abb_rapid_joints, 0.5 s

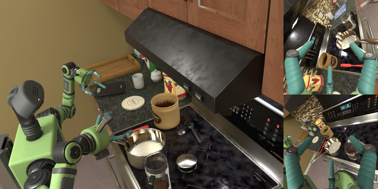R joints 99 85 -43 133 -68 59 18, 380 -184 417, 69 64 -33, 69 -73 4, 102. L joints 14 57 51 126 -60 89 -28, 349 292 347, 59 -76 -28, -80 -50 -33, 102. Torso joints 743. Camera 362 -930 983, 14 85 -52, 96 -24 -15
T_ROB_R: MoveAbsJ [99.3,85.2,-43.2,133.2,-68.0,59.3,18.0], vmax, fine, tool0;
T_ROB_R: g_MoveTo 101.9;
T_ROB_L: MoveAbsJ [13.9,57.5,51.3,125.5,-60.3,89.0,-28.3], vmax, fine, tool0;
T_ROB_L: g_MoveTo 102.0;
Set_torso [742.7];

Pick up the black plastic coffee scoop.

T_ROB_R: MoveAbsJ [99.4,83.9,-41.8,132.2,-67.9,61.0,18.6], vmax, fine, tool0;
T_ROB_R: g_MoveTo 102.0;
T_ROB_L: MoveAbsJ [14.3,58.9,50.9,124.9,-59.7,88.4,-28.0], vmax, fine, tool0;
Set_torso [717.5];
